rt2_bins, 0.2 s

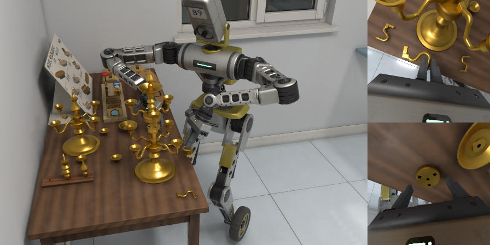R 251 -203 832, -26 -2 -97, 9 -100 0, 85. L 417 94 891, 41 -30 -86, -59 -81 0, 9. Base. Camera 1546 768 1743, -74 -45 -50, -52 85 -1

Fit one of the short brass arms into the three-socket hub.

0 128 128 112 128 128 128 59 128 128 128 128 128 128 254 128 128 128
